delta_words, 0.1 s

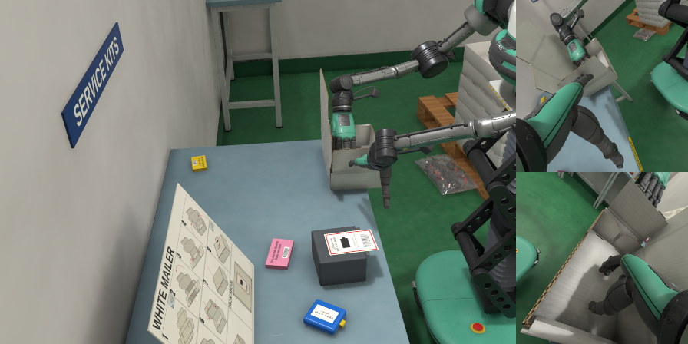R 208 963 1517, -1 100 0, -3 0 -100, 64, tips 15 7 124, 24 87 125, 6 86 125, -9 41 65, -21 39 59. L 245 881 1219, 0 100 0, 9 0 -100, 96, tips 17 31 114, 27 -143 97, 6 -161 91, -18 -145 97, -39 -123 85. Base. Camera 1830, -4 55 83, 100 7 0

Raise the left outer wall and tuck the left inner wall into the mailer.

R right 1 down 13 away 4 tipaway 0 close 2t501501500i500499500m500499500r500500500l500500500 L left 2 down 1 tipaway 0t500498501i499505505m501505507r500502502 B500500500
